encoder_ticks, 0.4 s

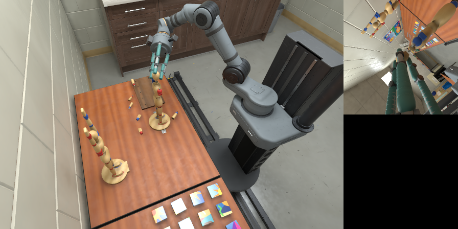R joints 70 -16 35 91 19 128 -86, 489 -222 352, 47 85 -22, -11 -18 -98, 34. Torso joints 692. Base. Camera 668 411 920, -23 -56 -79, -93 37 0
2849,1863,2447,3082,2265,3502,1065,34,692,0,0,2048

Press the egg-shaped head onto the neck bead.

2848,1864,2451,3087,2268,3495,1061,0,692,0,0,2048
